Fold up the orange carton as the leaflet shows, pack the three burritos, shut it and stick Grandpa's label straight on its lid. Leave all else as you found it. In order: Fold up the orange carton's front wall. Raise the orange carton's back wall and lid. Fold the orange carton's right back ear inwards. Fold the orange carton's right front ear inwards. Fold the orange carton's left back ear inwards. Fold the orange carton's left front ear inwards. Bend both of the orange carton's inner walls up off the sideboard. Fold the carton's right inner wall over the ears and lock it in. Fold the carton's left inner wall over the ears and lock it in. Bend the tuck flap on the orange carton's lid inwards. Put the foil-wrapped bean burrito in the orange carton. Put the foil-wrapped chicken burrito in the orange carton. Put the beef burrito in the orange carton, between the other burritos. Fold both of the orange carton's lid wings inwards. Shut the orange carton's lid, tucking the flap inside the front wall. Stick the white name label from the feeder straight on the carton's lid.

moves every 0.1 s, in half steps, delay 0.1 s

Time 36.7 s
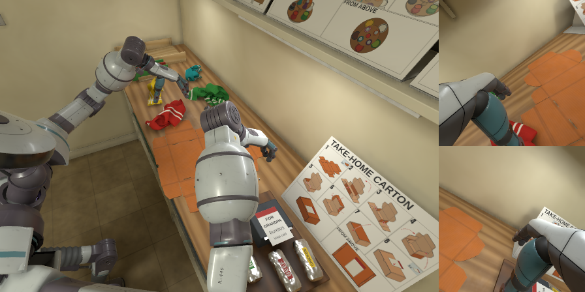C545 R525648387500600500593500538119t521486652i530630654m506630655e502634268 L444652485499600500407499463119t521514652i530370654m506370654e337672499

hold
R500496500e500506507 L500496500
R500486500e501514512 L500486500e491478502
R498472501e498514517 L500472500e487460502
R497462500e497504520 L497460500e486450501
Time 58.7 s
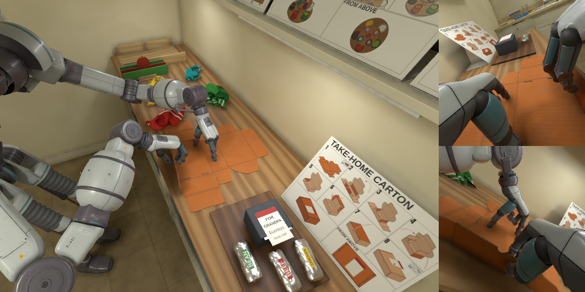C545 R454682416512599505593487535008t522543652i530571654m506574653e399660294 L485693439488599489428500570076t522508653i521379655m509444578e385672525

R506504502t500505499i500497499m500498500 L498550504t500491502i500508501
R502506502t500506499i500497499m500498500 Li500507501
R500506500t501506499i500497500m500498500 Lt499492501i499506501
R500504500t501506498i500497499 Lt499494501i500504501m500501501
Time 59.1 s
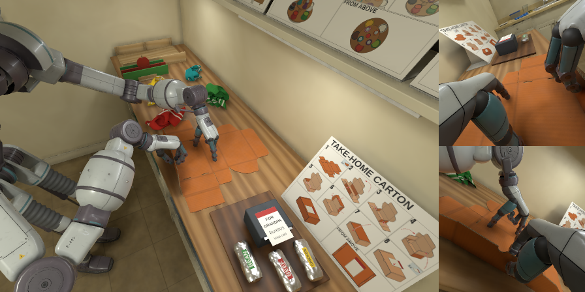C545 R454682416512599505593487535003t521547652i530568653m506571653e399660294 L485693439488599489428500570076t522508653i522379655m509444578e385672525

R504504500t501506498i500495499m500497499 Lm500501503
R506504500498500502500t501507497i500494498m500497499 Lt499495501i500503501m500501504
R506504502t501508497 Lt499496501i500502501m500501505
Rt501509498i499494498m500498500 Lm500501505
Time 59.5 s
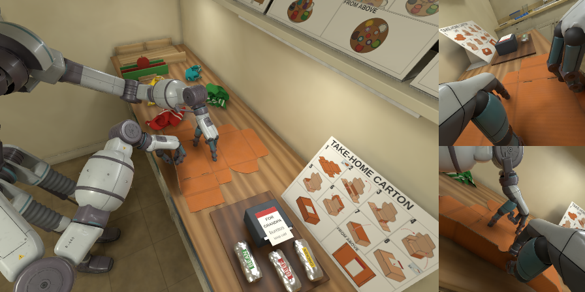C545 R453682416511599504593488535000t522548651i530567653m506569653e399660294 L485693439488599489428499570075t522508653i522379655m509445581e385672525

Rt501510497i499493498
Rt501511496m500498499 Lt499492501i500506501m500500501
R508506502t501513496i500491497m500497499 Lt499488502i500510502m500499498
R510508502t501514495i500490496m500496498 Lt499485502i500513502m500500496
R512508502t502515495i500490496 Lt499486502i500512502
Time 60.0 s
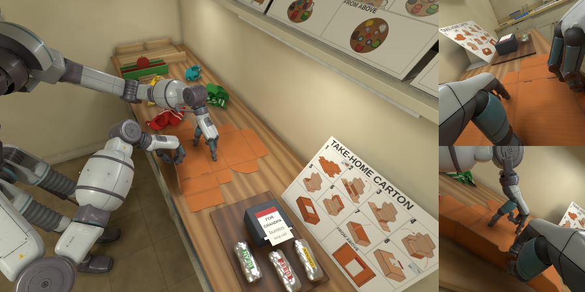C545 R453682416511599504593488535000t522548651i529566653m506568653e399660294 L485693439488599489428499570075t522508653i522379655m509446585e385672525

Rt502516495i500489496m500496499 Lt499487502i500511501m500500496
Rt502517494i500488495 Li500510501
Rt502518494m501495498 Lt499489502i500509502m500499498
Rt502519493i499486495 Lt500491502i500507502m500499499
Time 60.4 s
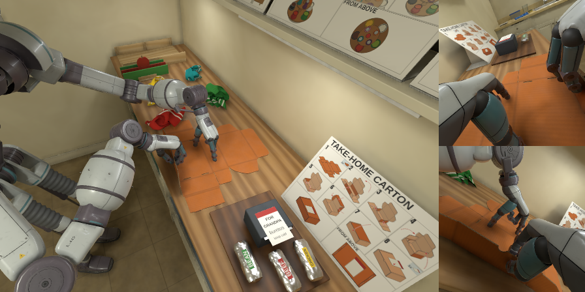C545 R454682416511599504593488535000t522548652i530566654m506567653e399660294 L485693439488599489428499570075t522508653i522379655m509445580e385672525

hold
Rt502520492i498485494m500494498 L500548502t500495501i500503501m500500504
Rt502521491i498485493m500494497 Lt499500500i500498499m500500507
L498546504t499502500i500496499m500503511
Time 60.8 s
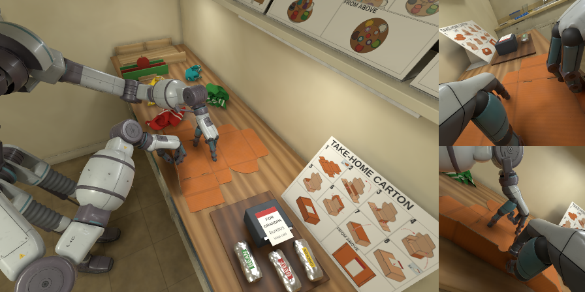C545 R454682416511599504593488535000t522548652i530566654m506567653e399660294 L485693439488599489428499570075t522507653i522379655m509445580e385672525

R514510502t503523491i500484493m500494497 L498536504i500495499m500501510
R534510506500502500500 L498516504i500493498
R550510510 L500494502498502500500t499499499i499498499
R556508512500502500500 L508474502498506500500t500495501i500506501m500499500
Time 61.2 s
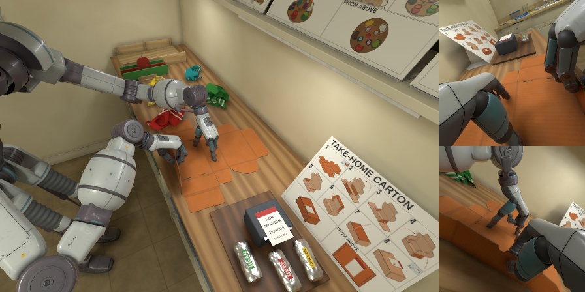C545 R456683417511599504593488535000t522548652i530566654m506567653e400661295 L484693439488599489428499570074t522506654i522378655m509446592e385672525

R552506516500506500500 L518464502498512500500t501482503i501520503m500500497
R542508524500514500500e524504542 L530480504498524502500t501475503i502524502m500501496
R532508532500524500500t503521491m501491495e528512556 L542500506498532502500t500506498i500488497m500500501
R520508528500522500500 L536508506498524502500t499511498i499481497
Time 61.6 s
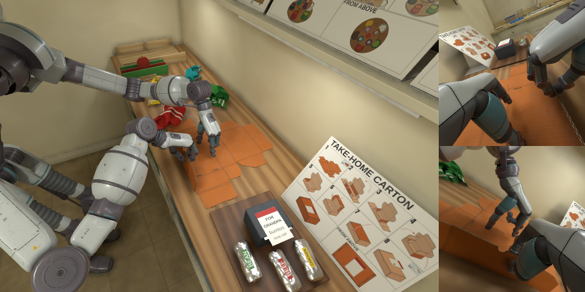C545 R466682420511599504595488530000t521549652i530565654m506569654e405661302 L488688439486598489435500576049t522493656i522399659m509446590e389668524

L516508502500510502500t499505499i499487498m500499500
Lt500506499i500488498m500500501
R498508498500500498500 Lt500496500i500498499m500500499
L498502498500500500500t500508498i499489497m499500502
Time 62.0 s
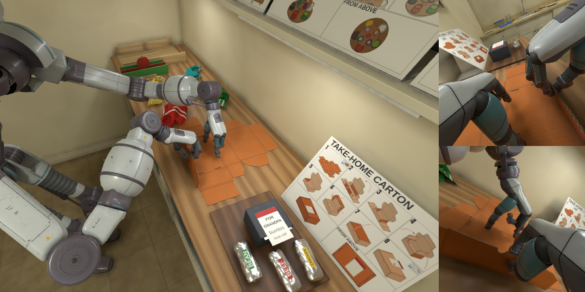C545 R469683424511599503597489521000t520549651i530565654m506570654e408662308 L492688440484598490444499583061t521499655i522389658m509446591e394665521

hold
Lt500506499
R502502500 L502502500i500493498
hold
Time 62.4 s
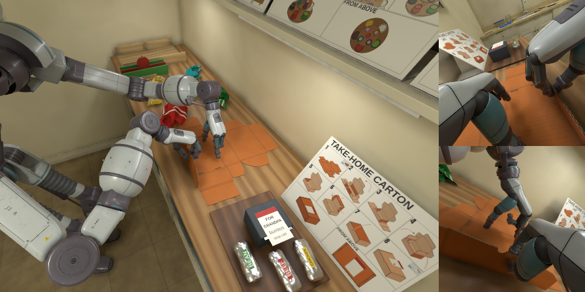C545 R469683424512599503597488522000t520549651i530565654m506570654e407662308 L492688440484598490444499583070t521506653i521384656m508446593e394665521

L500500500
Rt505522491i499486493
hold
R500504506500504500500 L506502500500504500500
